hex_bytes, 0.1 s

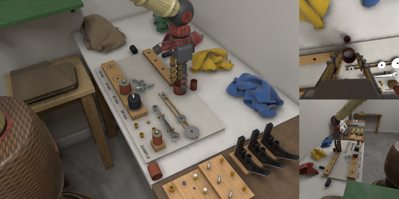R 65 648 760, 0 100 0, 34 0 -94, 48. Base. Camera 705, -5 69 72, 100 7 0

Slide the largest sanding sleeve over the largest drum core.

7FE7FF7BC800800800A8E800800800
